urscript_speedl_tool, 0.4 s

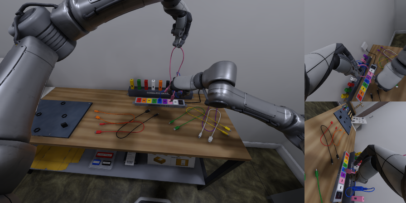R 120 353 437, 1 88 48, -95 -14 28, 18, tips 15 27 134, 16 74 135, 7 48 80, -11 44 71. L 106 136 476, 0 100 0, -62 0 -79, 0, tips 19 -45 124, 19 -58 125, 7 -48 70, -11 -46 62. Base. Head 4 42. Camera 556, 0 68 74, 100 0 0

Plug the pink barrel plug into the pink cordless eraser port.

speedl(in_tool([-0.024, 0.023, 0.031, 0.01, 0.01, 0.01]), a=5) # right
rq_move(210) # right
set_thumb([0.000, 0.000, 0.000]) # right
set_index([0.000, 0.000, 0.000]) # right
set_middle([0.000, 0.000, 0.000]) # right
set_ring([0.000, 0.000, 0.000]) # right
speedl(in_tool([0.001, 0.000, 0.000, 0.00, 0.00, 0.00]), a=5) # left
rq_move(255) # left
set_thumb([0.000, 0.000, 0.000]) # left
set_index([0.000, 0.000, 0.000]) # left
set_middle([0.000, 0.000, 0.000]) # left
set_ring([0.000, 0.000, 0.000]) # left
set_base([0.000, 0.000, 0.000])
set_head([0.00, 0.00])
